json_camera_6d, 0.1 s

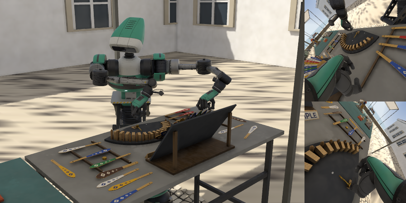R -80 98 2057, -7 93 36, -76 19 -62, 7, tips 18 31 107, 18 63 108, 6 44 74, -10 40 66, -21 39 59. L 319 57 2066, 2 96 28, 97 -8 21, 17, tips 17 -25 107, 17 -69 108, 6 -43 74, -10 -40 66, -21 -39 60. Base. Camera 757, -1 -96 -28
{"right": {"position": [-0.080, 0.098, 2.057], "rotation": [0.645, 0.319, -0.695, -0.761, 0.188, -0.621], "gripper": 0.007, "thumb": [0.018, 0.031, 0.107], "index": [0.018, 0.063, 0.108], "middle": [0.006, 0.044, 0.074], "ring": [-0.010, 0.040, 0.066], "little": [-0.021, 0.039, 0.059]}, "left": {"position": [0.319, 0.057, 2.066], "rotation": [-0.224, -0.267, 0.938, 0.975, -0.077, 0.211], "gripper": 0.017, "thumb": [0.017, -0.025, 0.107], "index": [0.017, -0.069, 0.108], "middle": [0.006, -0.043, 0.074], "ring": [-0.010, -0.040, 0.066], "little": [-0.021, -0.039, 0.060]}, "base": [0.000, 0.000, 0.000]}

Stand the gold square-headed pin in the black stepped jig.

{"right": {"position": [-0.077, 0.124, 2.062], "rotation": [0.466, 0.372, -0.803, -0.884, 0.145, -0.445], "gripper": 0.007, "thumb": [0.018, 0.032, 0.107], "index": [0.018, 0.062, 0.108], "middle": [0.006, 0.044, 0.074], "ring": [-0.010, 0.041, 0.066], "little": [-0.021, 0.039, 0.059]}, "left": {"position": [0.318, 0.057, 2.066], "rotation": [-0.224, -0.267, 0.937, 0.975, -0.076, 0.211], "gripper": 0.018, "thumb": [0.017, -0.024, 0.107], "index": [0.017, -0.069, 0.108], "middle": [0.006, -0.043, 0.075], "ring": [-0.010, -0.040, 0.065], "little": [-0.021, -0.039, 0.060]}, "base": [0.000, 0.000, 0.000]}
